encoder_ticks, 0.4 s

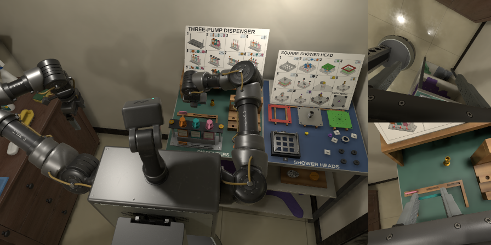R joints 105 4 -118 93 -63 -16 1, 622 -58 1014, 49 -2 -87, -5 -100 0, 43. L joints 149 60 -132 127 -84 28 -113, 380 420 1166, 0 0 -100, 99 16 0, 110. Torso joints 798. Base. Camera -260 -150 2057, 58 11 -81, 11 -99 -6
3241,2092,709,3103,1331,1866,2061,43,3744,2732,543,3498,1096,2361,767,110,798,0,0,2048

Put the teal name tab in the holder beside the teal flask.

3367,2096,752,3323,1253,1916,2263,37,3746,2734,542,3499,1095,2361,766,110,798,0,0,2048
